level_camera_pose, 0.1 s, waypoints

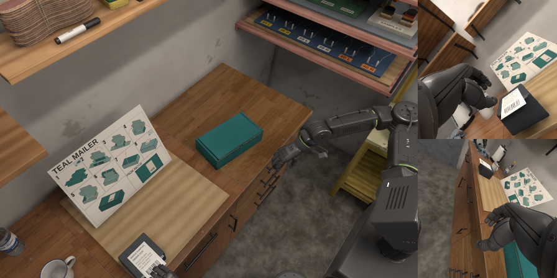R 300 1002 634, 0 100 -4, -97 -1 -25, 42, tips 13 12 105, 17 66 106, 3 66 105, -11 67 102, -23 69 92. L -136 1008 250, -57 66 49, 50 75 -43, 26, tips 13 -20 105, 17 -58 105, 4 -59 105, -10 -59 102, -24 -61 92. Base. Camera 2082, 1 79 61, 100 -1 0
R575750408500600496403499475042t500500500i500500500m500500500r500500500l500500500 L466752312443566549550575457026t500500500i500500500m500500500r500500500l500500500 B500500500

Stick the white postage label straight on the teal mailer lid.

R575750408500600496403499475040m500499500l500499500 L466765313439557555543582462016t501490497i500504499m500502499r500503500l500503500
